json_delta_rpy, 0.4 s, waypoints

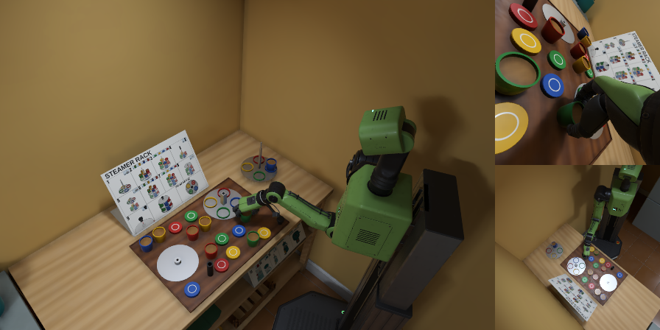R 481 -175 49, 14 -31 -94, 91 41 0, 45, tips 15 17 124, 24 77 125, 6 78 125, -10 41 62. Base. Camera 211 758 1259, 21 -70 -69, -94 -33 4

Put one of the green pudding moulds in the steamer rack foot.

{"arm": {"position": {"x": 0.1, "y": -0.1, "z": 5.6}, "grip": 0.32, "thumb": {"thumb_x": 0.9, "thumb_y": 20.7, "thumb_z": -3.9}, "index": {"index_x": -1.0, "index_y": -11.9, "index_z": -0.9}, "middle": {"middle_x": -0.9, "middle_y": -11.7, "middle_z": -1.8}, "ring": {"ring_x": 0.0, "ring_y": 0.5, "ring_z": -4.3}}}
